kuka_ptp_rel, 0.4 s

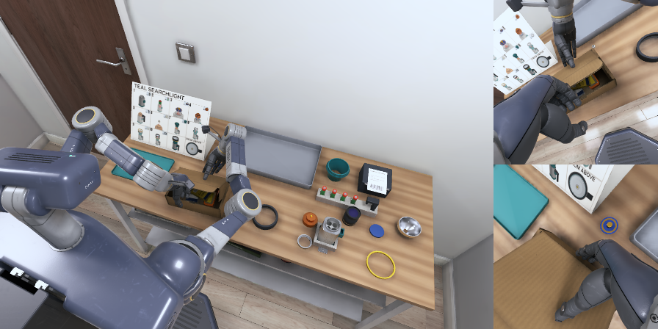R joints 4 72 -62 35 83 -92 16, 539 -7 107, -76 18 -62, 64 39 -66, 96, tips 15 -12 123, 21 104 125, 4 106 125, -13 107 121, -28 104 102. L joints 9 96 -84 114 72 -99 113, 349 -31 213, -19 -12 -97, -97 -14 21, 28, tips 15 -25 124, 21 -68 125, 4 -68 125, -13 -70 121, -27 -71 109. Torso joints 577. Base. Camera -62 -433 1123, 56 23 -80, 40 -92 1

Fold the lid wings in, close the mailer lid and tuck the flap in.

R: PTP_REL {A1 -1.28, A2 0.59, A3 0.22, A4 -2.53, A5 0.52, A6 -1.31, A7 -1.20}
R: GRIP(95.5)
R: SET_thumb({thumb_x -0.2, thumb_y -1.1, thumb_z 0.0})
L: PTP_REL {A1 -0.72, A2 -1.88, A3 -3.80, A4 0.99, A5 -4.57, A6 1.04, A7 1.54}
L: GRIP(28.1)
